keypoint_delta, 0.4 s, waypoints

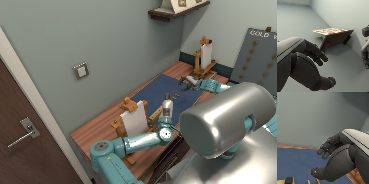R 258 699 879, -49 82 29, -13 -40 91, 33, tips 15 23 124, 24 71 126, 6 71 125. L 129 619 652, 13 42 90, -6 91 -41, 40, tips 15 -19 124, 24 -74 125, 6 -75 125. Base. Camera 1696, -4 64 77, 100 6 0

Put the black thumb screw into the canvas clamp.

R433534529574525457527538454t500500500m500500500 L500500500500504498500496502t500500500m500501499 B500500500
